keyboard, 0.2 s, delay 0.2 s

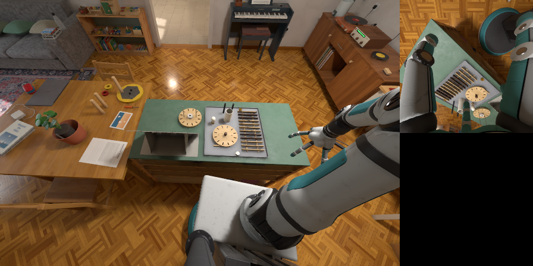R 536 666 314, 0 100 0, -98 0 20, 158, tips 0 -90 147, 112 -36 130, 53 73 147, -53 73 147, -112 -36 130. Base. Camera 996, 0 86 52, 100 0 0

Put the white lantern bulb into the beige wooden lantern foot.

> a2 w1 B 23 31 0.0
